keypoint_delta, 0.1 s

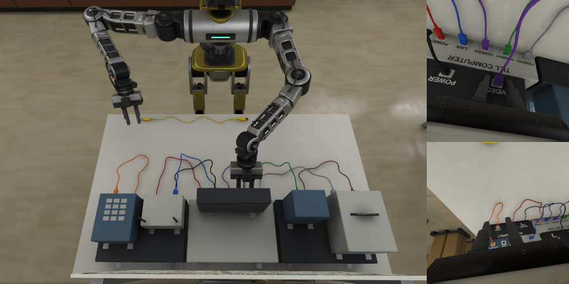R -346 910 547, 9 81 -58, 99 0 16, 33. L 107 926 247, 0 80 -60, 100 0 0, 33. Base. Camera 1864, -1 90 44, 100 1 0

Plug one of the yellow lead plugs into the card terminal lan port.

R526527463461500514461500486 L500492508501500500501500500
